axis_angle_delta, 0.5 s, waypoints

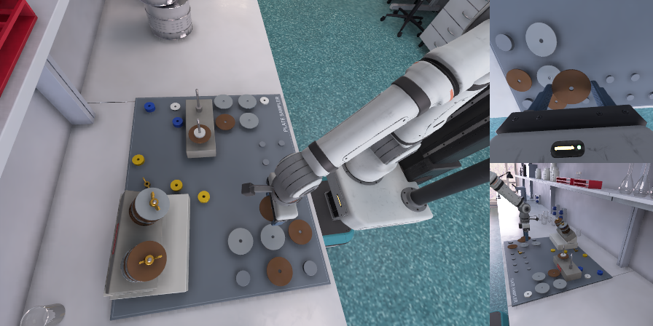R 458 148 117, 0 1 -100, -1 -100 -1, 75. Base. Camera 618 297 710, -15 -44 -89, -99 13 10

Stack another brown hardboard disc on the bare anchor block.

position: 10.3 -15.5 6.1; rotation: -0.94 -0.35 -0.01 0.4; gripper: 6.4
base: 0.0 0.0 0.0
